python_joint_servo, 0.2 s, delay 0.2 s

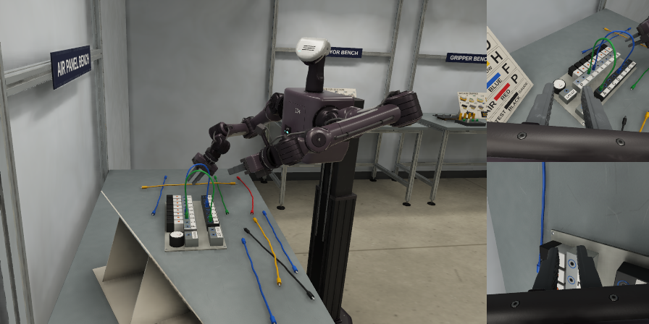R joints 9 57 -23 124 -61 -60 22, 478 -272 101, 59 -13 -80, -80 4 -60, 21. L joints 13 113 -26 110 -4 47 -95, 498 310 346, 44 -76 -47, -87 -50 0, 33. Torso joints 768. Base. Camera 947 1416 742, -37 -88 -30, -93 38 5
right.servo_j([0.162, 0.997, -0.402, 2.160, -1.067, -1.051, 0.377])
right.gripper.move(0.021)
left.servo_j([0.222, 1.978, -0.459, 1.926, -0.064, 0.820, -1.656])
left.gripper.move(0.033)
torso.move(0.768)
base.move(0.000, 0.000, 0.000)

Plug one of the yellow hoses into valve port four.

right.servo_j([0.209, 1.248, -0.487, 2.035, -0.768, -0.749, -0.360])
left.servo_j([0.223, 1.979, -0.459, 1.926, -0.064, 0.820, -1.655])
